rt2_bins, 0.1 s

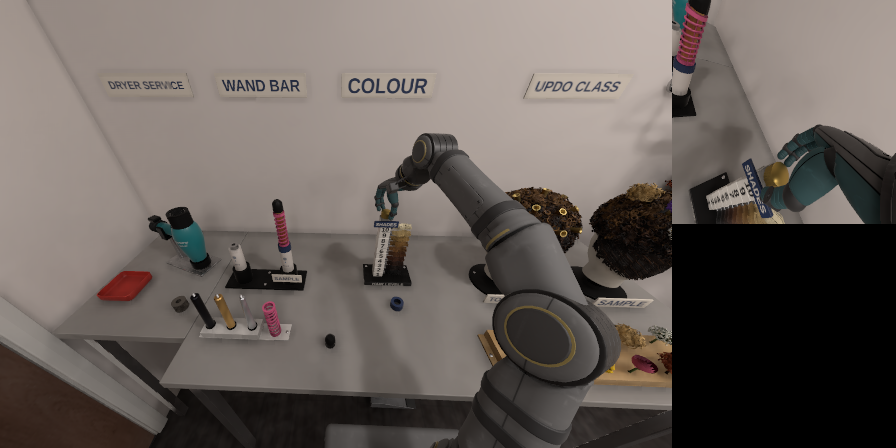R 544 45 255, -1 -1 -100, 91 41 -1, 38, tips 13 14 104, 17 65 105, 3 64 105. Base. Camera 27 161 576, 82 3 -58, 3 -100 0

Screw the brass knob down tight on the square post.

0 128 128 128 128 128 156 190 128 128 128 128 129 128 128 129 128 128 128 128
